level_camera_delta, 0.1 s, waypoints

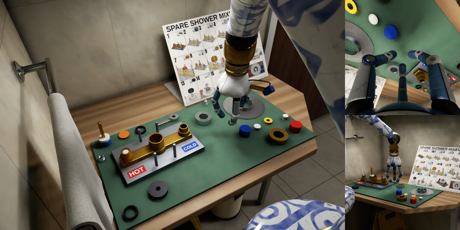R 141 474 559, -3 100 -1, -85 -3 -52, 30, tips 0 -23 147, 19 11 147, -20 12 147. Camera 566, -4 64 77, 100 6 0

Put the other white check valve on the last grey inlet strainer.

R585508522501532498499i499499500m501500500
